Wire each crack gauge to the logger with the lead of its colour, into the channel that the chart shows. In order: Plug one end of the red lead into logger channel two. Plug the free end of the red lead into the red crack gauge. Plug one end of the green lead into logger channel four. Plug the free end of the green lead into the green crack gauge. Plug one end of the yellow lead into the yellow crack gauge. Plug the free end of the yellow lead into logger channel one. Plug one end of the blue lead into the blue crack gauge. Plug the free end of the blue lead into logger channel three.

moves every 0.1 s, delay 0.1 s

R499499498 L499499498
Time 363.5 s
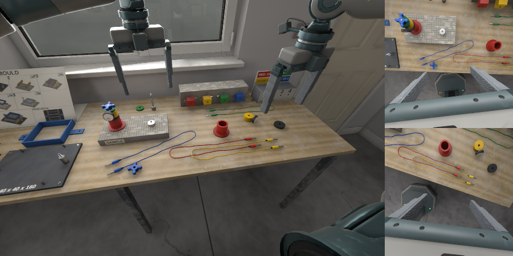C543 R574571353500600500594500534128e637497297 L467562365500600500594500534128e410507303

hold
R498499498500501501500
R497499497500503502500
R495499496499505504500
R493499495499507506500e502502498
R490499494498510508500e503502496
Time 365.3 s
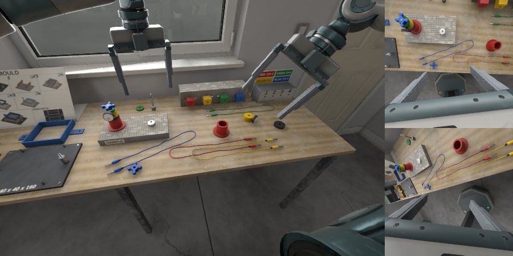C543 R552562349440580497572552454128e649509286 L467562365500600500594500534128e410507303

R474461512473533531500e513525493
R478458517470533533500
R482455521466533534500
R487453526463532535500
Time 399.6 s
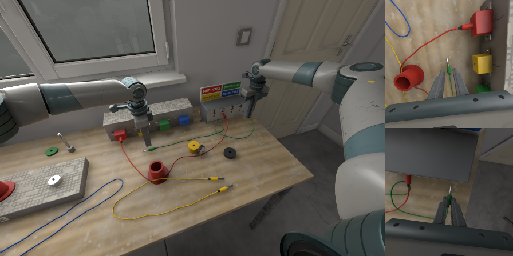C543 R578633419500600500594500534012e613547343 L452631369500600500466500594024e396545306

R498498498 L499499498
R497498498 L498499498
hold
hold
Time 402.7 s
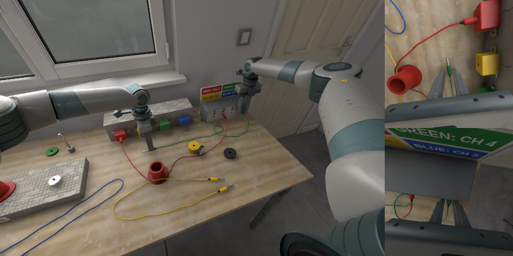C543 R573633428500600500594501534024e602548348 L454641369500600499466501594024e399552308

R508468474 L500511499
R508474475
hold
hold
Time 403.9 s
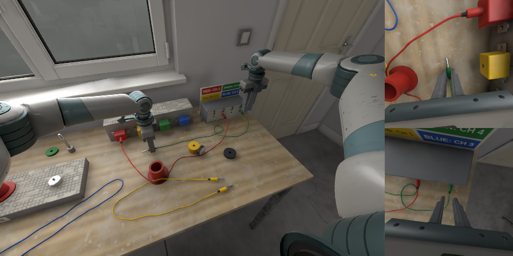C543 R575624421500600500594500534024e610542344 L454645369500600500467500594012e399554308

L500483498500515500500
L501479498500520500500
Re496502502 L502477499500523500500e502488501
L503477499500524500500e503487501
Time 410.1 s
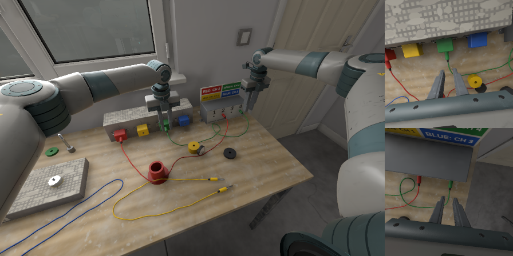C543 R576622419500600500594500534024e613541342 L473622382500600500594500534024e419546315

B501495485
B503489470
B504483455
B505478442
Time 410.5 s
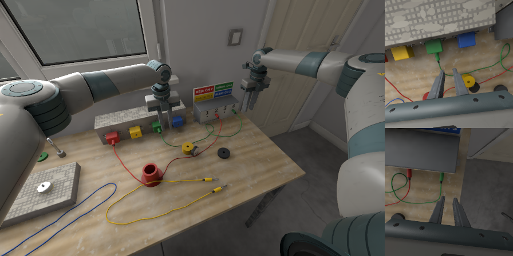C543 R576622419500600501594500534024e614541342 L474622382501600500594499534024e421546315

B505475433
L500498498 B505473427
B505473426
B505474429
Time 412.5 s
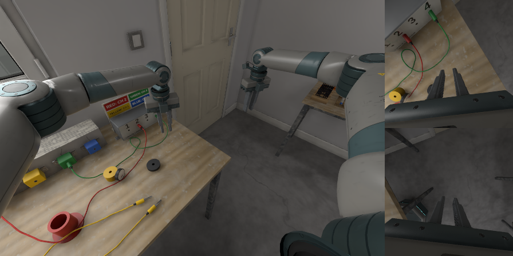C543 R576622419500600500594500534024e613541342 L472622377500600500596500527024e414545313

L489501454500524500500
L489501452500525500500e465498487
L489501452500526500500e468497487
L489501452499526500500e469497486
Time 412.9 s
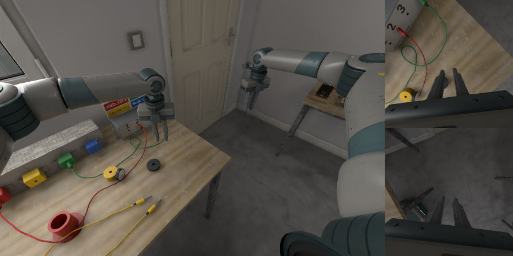C543 R576622419500600500594500534024e613541342 L468623362500600501600500499024e402544309

L489502452499526500500e471498486
L489502452499525500500
L488502452499525500500
L488501452499525500500
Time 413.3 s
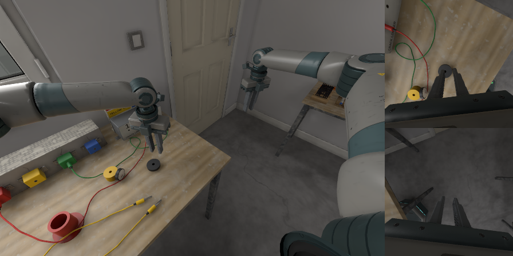C543 R576622419500600500594500534024e613541342 L465624347500600501596500471024e392543304

L488501452499525500500
L489502451499526500500
L489503451499526500500
L489504452499526500500
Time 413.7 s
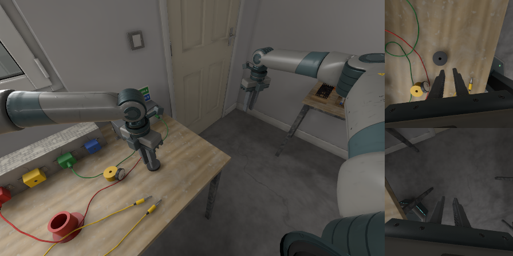C543 R576622419500600500594500534024e613541342 L461624331500600501583500444024e383543299

L489506453500525500500e480503486
L489508453500525500500e481502486
L490510457500525500500
L491513462499525500500
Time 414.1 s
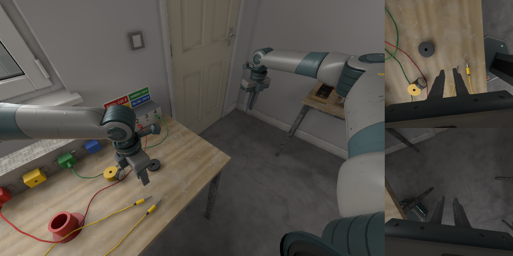C543 R576622419500600500594500534024e613541342 L458627316500600501563501423024e377544294

L493514473499521500500
L496514482499516500500
L498510490500509500500
hold
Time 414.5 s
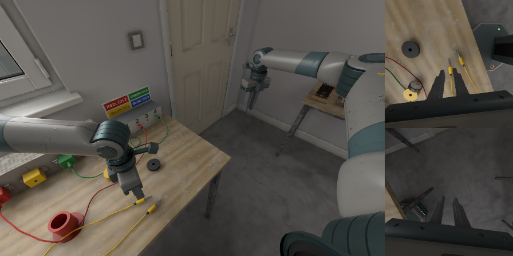C543 R576622419500600500594500534024e613541342 L456632309500600500546500411024e375547293

hold
hold
hold
L495515497500502500500
L491530494
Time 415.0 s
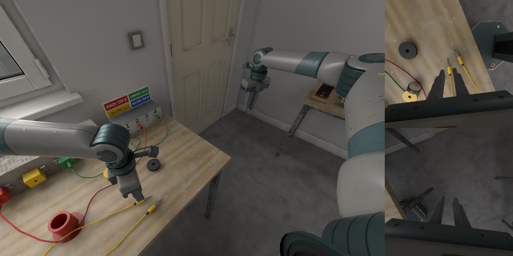C543 R576622419500600500594500534024e613541342 L456633309500600501545500411024e374548292

L491537494499502500500
L494531496
L498519498500501500500
L499511498
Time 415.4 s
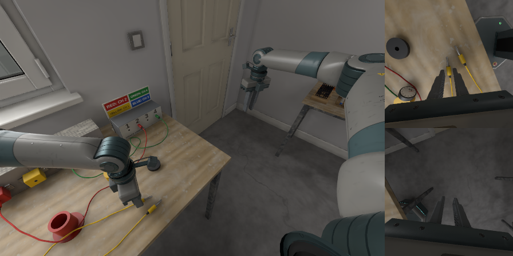C543 R576622419500600500594500534024e613541342 L454644308500600499544499410024e373556291

L500505498
hold
hold
L500499499500500500476
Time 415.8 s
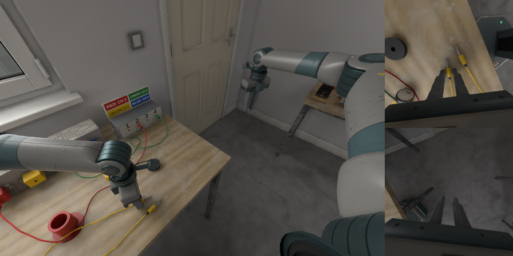C543 R576622419500600500594500534024e613541342 L454645308500600500543500410024e373557291

hold
hold
hold
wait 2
L498491499500496500500
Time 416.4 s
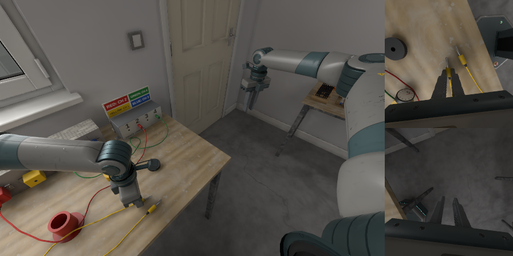C543 R576622419500600500594500534024e613541342 L454645308500600500543500410012e373557291

L497482499500492500500
L492471499500486500500
L487465498500481500500
L479464497500477500500e481474482
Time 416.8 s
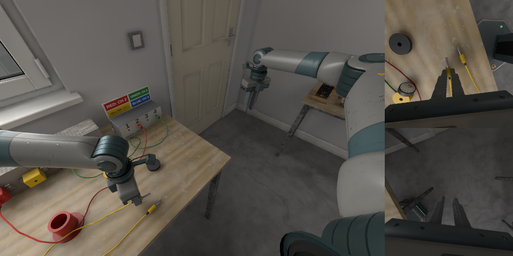C543 R576622419500600500594500534024e613541342 L452638308500600500554500416012e371552289

L472467496500476500500
L465473496500476500500
L461479496500476500500
L458485495500476500500
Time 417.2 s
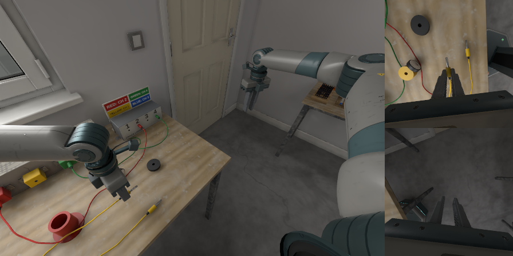C543 R576622419500600500594500534024e613541342 L442628307500600500575500434012e362545280

L457490495500476501500
L456494495500476501500
L455496496500476501500
L455498496500476500500
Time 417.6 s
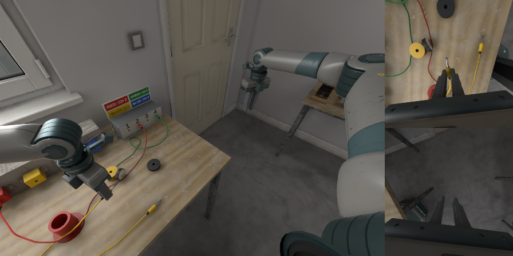C543 R576622419500600500594500534024e613541342 L428626306500600500590500457012e353544268

L455499495500476500500
L455500495500475500500e480500461
L455500495500475500500
L455499496500476501500
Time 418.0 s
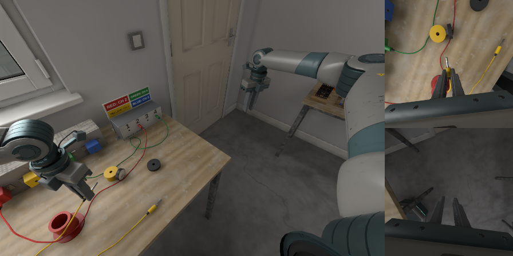C543 R576622419500600500594500534024e613541342 L413626305500600500599500484012e346545254

L455500495500476501500
R500499499 L455500496500476501500
L455500496500476500500
L455501497500476500500
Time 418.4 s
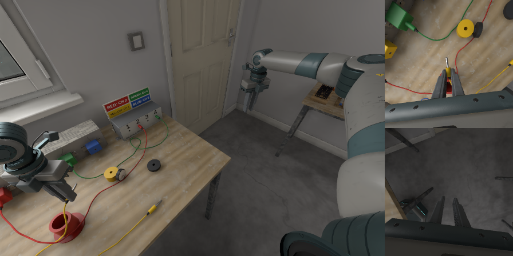C543 R576623419500600500594500534024e613542343 L399627304500600500599500511012e341546242

L455502498500476501500
L456504500500476501500
L456506502500476501500
L457508505501476501500
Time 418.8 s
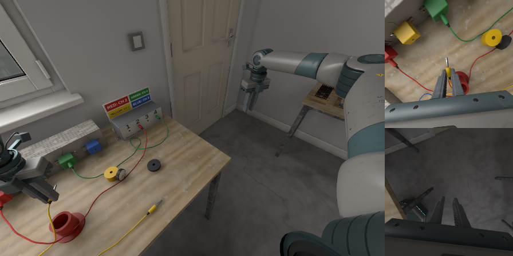C543 R576623419500600500594500534024e613542343 L384628304500600499593500538012e339548233

L458510507501475501500e498503489
L463512510501476501500e499502495
L468513511500476500500
L476512511500480500500
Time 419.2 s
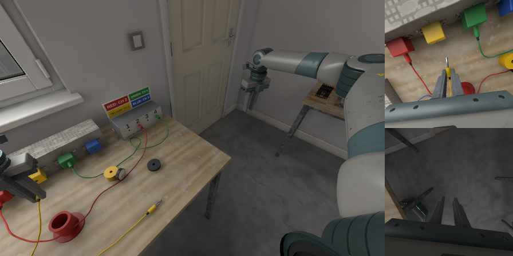C543 R576621419500600501594500534024e613541343 L371631307500600500579500562012e339548230

L484510509500485500500
L491506505501491501500
hold
L499500500
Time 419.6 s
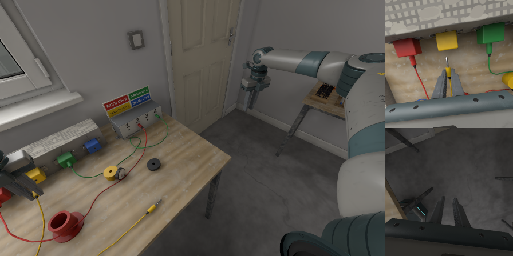C543 R576621419500600500594500534024e613541342 L367633309500600500569500572012e339549231

L500499499500500500500
hold
hold
L500500506
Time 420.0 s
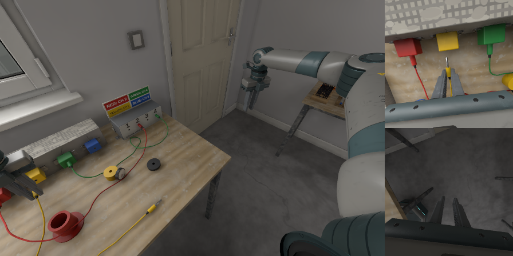C543 R576621419500600500594500534024e613541342 L367633309500600500569500572012e339549231

L500501512500500499500
L498501514
L496500512
L493499509
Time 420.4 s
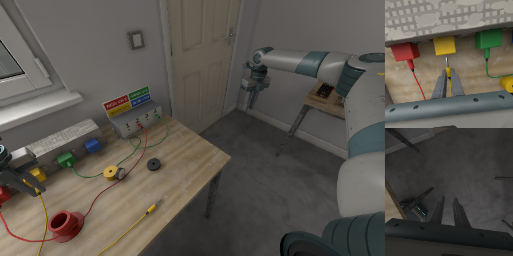C543 R576621419500600500594500534024e613541342 L366634313501600499569500572012e339549234

L491499508
L488499510
L485500513
L483499516
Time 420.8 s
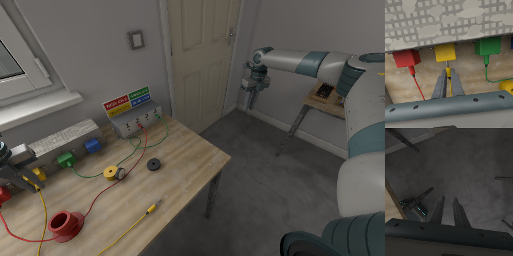C543 R576621419500600501594500534024e613541343 L363634317501600499569500572012e340549237

L482499517501500501500
L485499514
L488500511
L496499503
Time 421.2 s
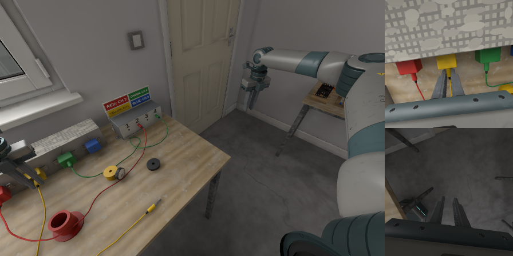C543 R576621420500600501594500534024e612541343 L359634320502600498569500572012e340550240

L501499498
L502499497e499496496
hold
hold
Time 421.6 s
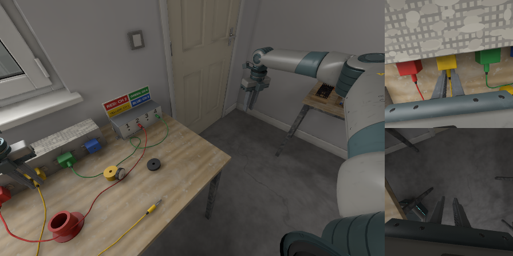C543 R576622419500600500594500534024e613541342 L360634319500600500569500572012e341549238

hold
hold
hold
L502499498500500500512
hold
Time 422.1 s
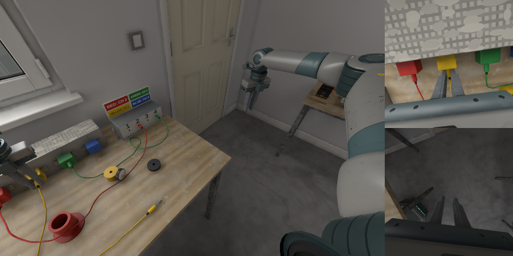C543 R576622419500600500594500534024e613541342 L360635319500600500569500572012e341549238

hold
L501499498
L501495498
L502487497
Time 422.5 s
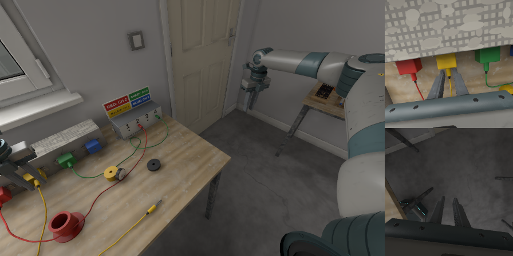C543 R576622419500600500594500534024e613541342 L360635319500600500569500572024e340549238

L507481495500503500500
L516480490500509500500
L529483487500516500500
L543486485500521500500
